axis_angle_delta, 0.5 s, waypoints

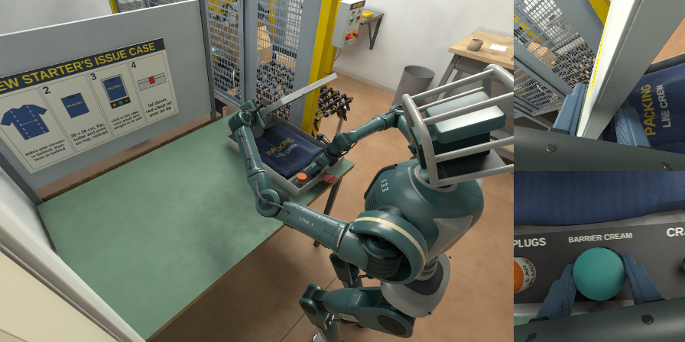R 434 -200 52, 39 0 -92, 3 -100 1, 51. L 654 -72 320, 23 -93 -30, -70 5 -71, 33. Base. Camera 74 671 907, 45 -55 -70, -76 -65 2

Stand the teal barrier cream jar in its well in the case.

right position: 0.0 0.0 0.0; rotation: -0.64 0.73 -0.22 0.2; gripper: 6.5
left position: 0.0 0.0 0.0; rotation: -0.45 0.83 -0.34 0.1; gripper: 3.3
base: 0.0 0.0 0.0
